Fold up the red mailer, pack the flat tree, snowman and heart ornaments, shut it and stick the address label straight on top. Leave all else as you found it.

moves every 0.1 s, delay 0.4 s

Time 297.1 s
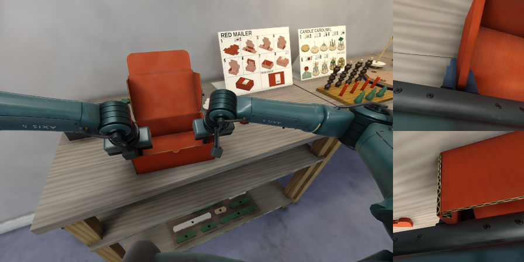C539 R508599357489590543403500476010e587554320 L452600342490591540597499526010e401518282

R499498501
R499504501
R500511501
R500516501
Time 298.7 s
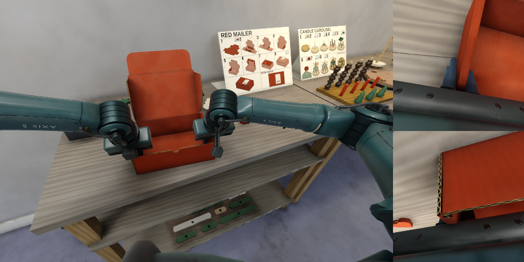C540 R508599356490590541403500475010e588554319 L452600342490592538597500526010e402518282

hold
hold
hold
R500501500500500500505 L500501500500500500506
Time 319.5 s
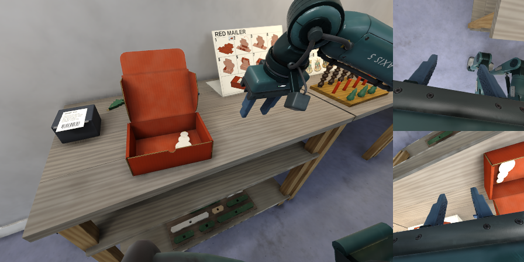C540 R535559339492594533403500476045e608534305 L386572264497599510596500527076e370550193

B507515427
B507516425
B507516423
B507515426
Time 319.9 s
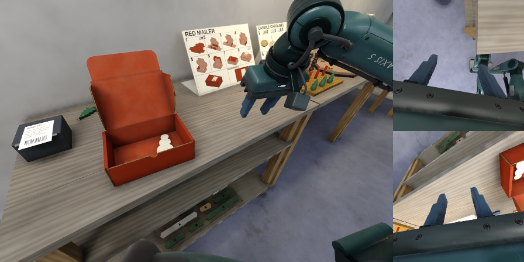C540 R535559339492594533403500476045e608534305 L386572264497599510596500527076e370550193

B507515427
B506514433
B505512440
B505511448
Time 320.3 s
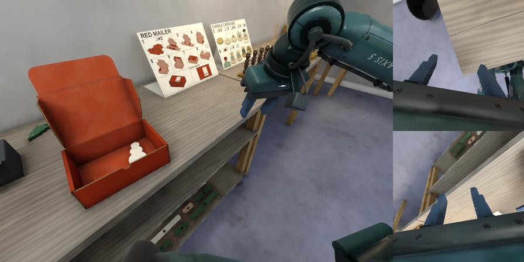C540 R535559339492594533403500476045e608534305 L386572264498599510596500527076e370550193

B504509457
B503507467
B502505478
B501502490
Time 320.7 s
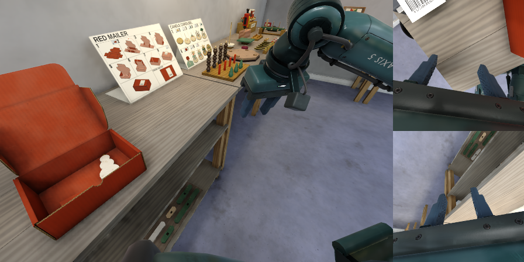C540 R535559339492594533403500476045e608534305 L386572264498599510596500527076e370550193

hold
hold
hold
hold
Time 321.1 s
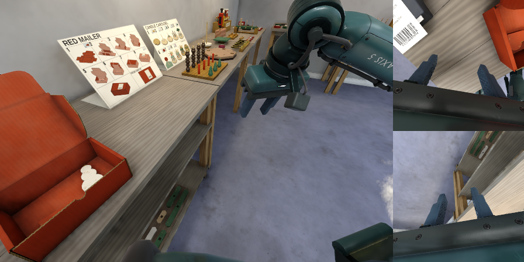C540 R535559339492594533403500476045e608534305 L386572264497599510596500527076e370550193

L478497516502497501500
L455494533504494502500
L447494539504493502500
L447494539505493503500
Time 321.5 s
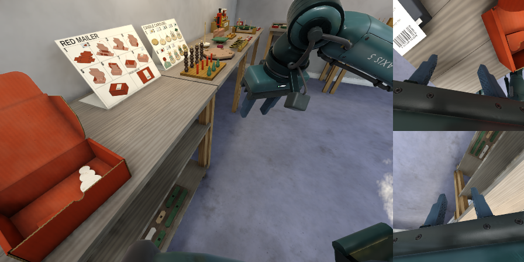C540 R535559339492594533403500476045e608534305 L386572264497599510596500527076e370550193

L447493538505492503500
L448494538505492503500
L448496539506493503500
L449501540506493503500e499474530
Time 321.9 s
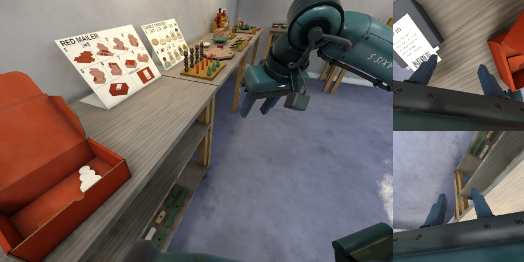C540 R535559339492594533403500476045e608534305 L371570275495599514594500534076e368543198

L453512541505492503500
L456522542506492504500
L460533541506492503500e501500541
L465535537505493503500
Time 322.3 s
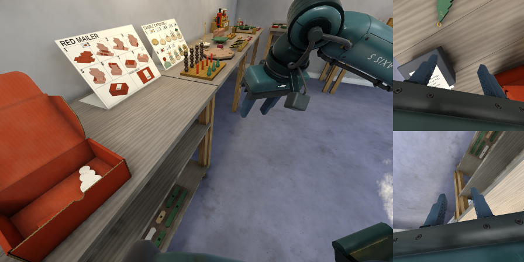C540 R535559339492594533403500476045e608534305 L348567292490597520590500544076e366533209

L479524523503496502500
hold
hold
L500500500
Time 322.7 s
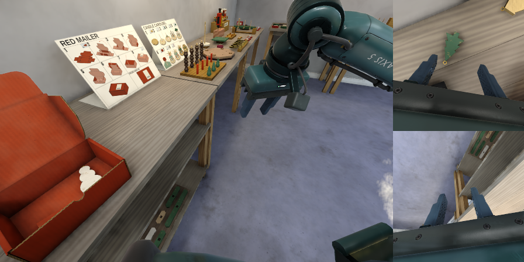C540 R535559339492594533403500476045e608534305 L328576309483595526584500554076e366527226

L499504500500499500500
L497518500498498498500
L495532500496497497500
L496534502497497498500
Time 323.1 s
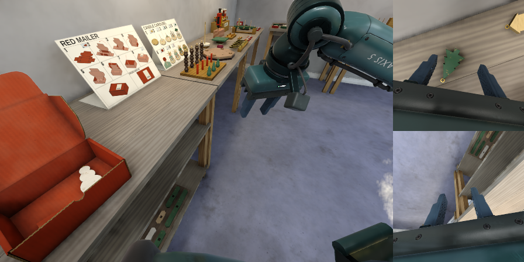C540 R535559339492594533403500476045e608534305 L323582315481594528582500557076e367528233

L497530503
L498522503
L499516502
L499508500
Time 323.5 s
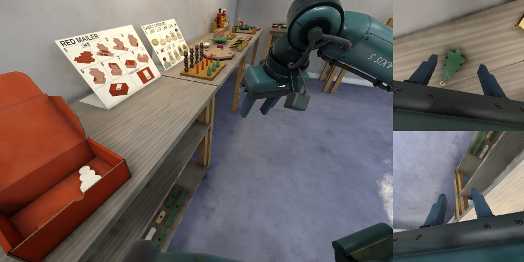C540 R535559339492594533403500476045e608534305 L322590315482595524581500559076e368530236

hold
L500500500
L500500500500500500482
hold
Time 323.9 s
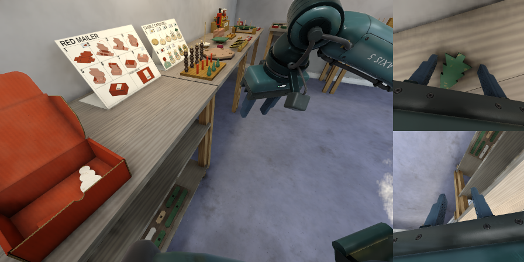C540 R535559339492594533403500476045e608534305 L321600316482596523580500561076e368534240

hold
hold
L500500500500500500490
L500499500
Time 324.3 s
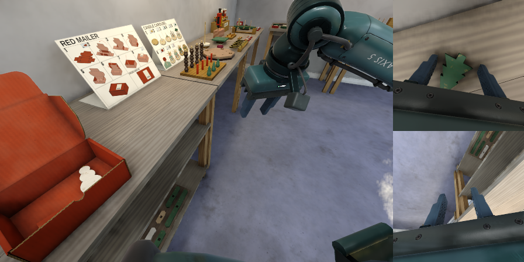C540 R535559339492594533403500476045e608534305 L321601316482596523580500561072e368534240

L500498500
L500495500
L501491500500500500494
L501480499501500501500
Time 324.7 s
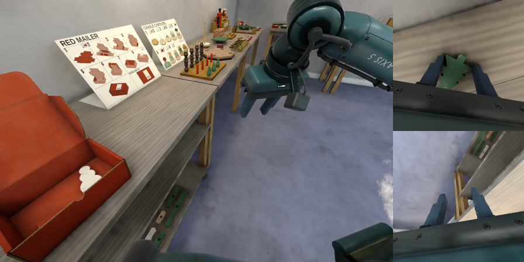C540 R535559339492594533403500476045e608534305 L321601316482596523580500561054e368534240

L501471498502500502500
L502467497503500502500
L502469497502500502500e499488489
L501481498501500501500
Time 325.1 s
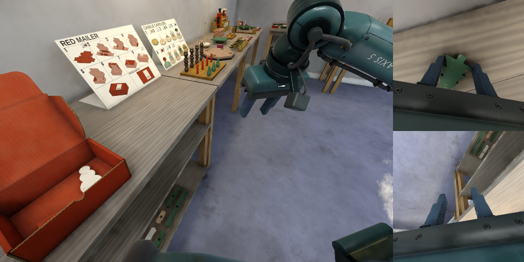C540 R535559339492594533403500476045e608534305 L321599316482596523580500561054e368533239

L501494500
hold
hold
L512479487499501499500
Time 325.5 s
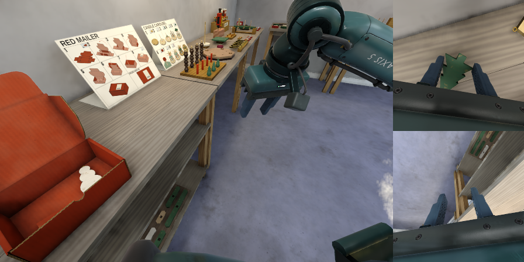C540 R535559339492594533403500476045e608534305 L322585315479594527580500561054e367529234

L525459474497503498500
L536458467496503498500
L545470465496503497500
L552481463496503497500
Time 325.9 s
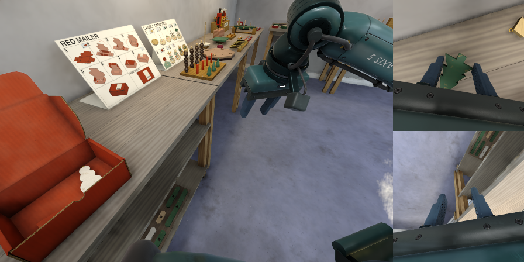C540 R535559339492594533403500476045e608534305 L323583314480594526580500560054e367528233

L557488462495503497500
L559491462495503497500
L560491462495503496500
L560492463495503496500
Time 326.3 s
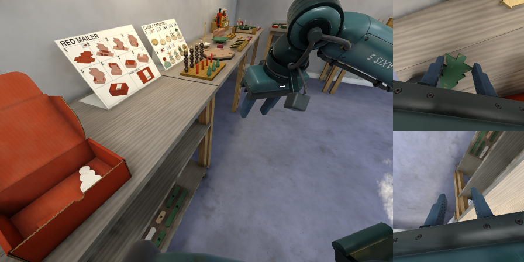C540 R535560339492594533403500476045e608534305 L340567300484596523583500556054e366528218

L556493465496503497500
L534496478497502498500
L511499492
hold
